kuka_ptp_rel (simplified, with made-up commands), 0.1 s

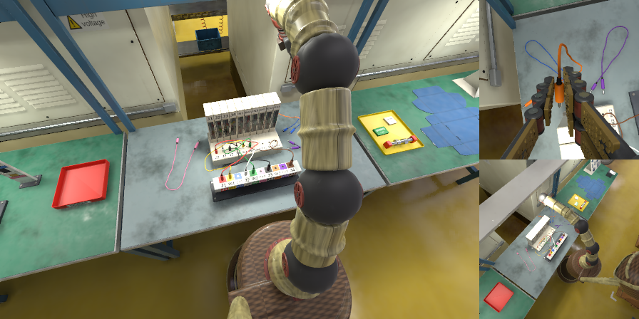R joints 10 28 17 58 -31 74 -83, 732 -255 409, 0 -50 -87, -99 13 -7, 12. Torso joints 246. Base. Camera 47 174 922, 50 -12 -86, -23 -97 0

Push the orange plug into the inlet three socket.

PTP_REL {A1 -1.14, A2 -4.29, A3 1.70, A4 4.19, A5 -6.14, A6 -2.75, A7 0.22}
GRIP(7.1)
